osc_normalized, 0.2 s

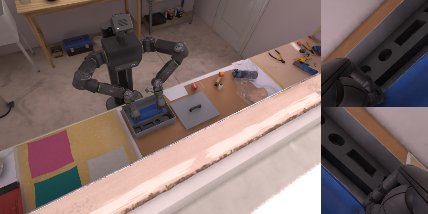R 545 -94 52, -1 4 -100, 100 6 0, 0, tips 11 36 103, 18 41 105, 2 43 106, -11 38 102, -23 40 91. L 536 84 53, 0 -3 -100, -100 4 0, 0, tips 13 -42 103, 18 -40 105, 3 -40 104, -11 -38 102, -24 -40 92. Base. Camera 1217 -342 1248, -47 31 -83, 45 89 7

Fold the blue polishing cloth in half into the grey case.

[-0.046, 0.000, -0.041, 0.000, 0.000, 0.000, 1.00, 0.000, 0.000, 0.000, 0.000, 0.000, 0.000, 0.000, 0.000, 0.000, 0.000, 0.000, 0.000, 0.000, 0.000, 0.000, -0.053, 0.001, -0.040, 0.000, 0.000, 0.000, 1.00, 0.000, 0.000, 0.000, 0.000, 0.000, 0.000, 0.000, 0.000, 0.000, 0.000, 0.000, 0.000, 0.000, 0.000, 0.000, 0.000, 0.000, 0.000]
